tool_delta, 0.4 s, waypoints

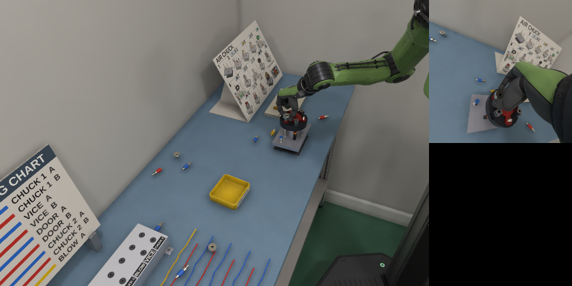R 205 747 1011, -2 100 -2, -59 0 81, 16, tips 16 26 124, 15 69 125, 7 45 74, -10 41 67. Base. Camera 898, -4 65 76, 100 7 0

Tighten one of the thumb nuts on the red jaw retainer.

R500500500500500500488t484509500i516491500m500500499r500500500 B500500500
